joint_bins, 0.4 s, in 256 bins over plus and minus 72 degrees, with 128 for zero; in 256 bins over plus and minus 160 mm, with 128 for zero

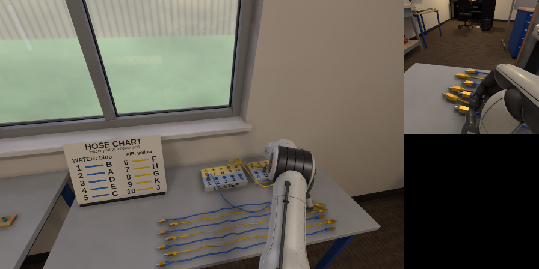R joints 29 58 70 -70 103 153, 491 -456 4, -8 -52 -85, -99 15 0, 0, tips 24 51 156, 26 78 158, 9 61 101, -14 57 90, -30 56 81. Torso joints 469. Base. Camera 29 139 775, 82 -15 -56, -18 -98 0

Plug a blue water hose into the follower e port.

128 126 129 127 129 127 0 128 129 127 128 127 127 128 128 124 128 129 123 128 130 124 128 128 128 128
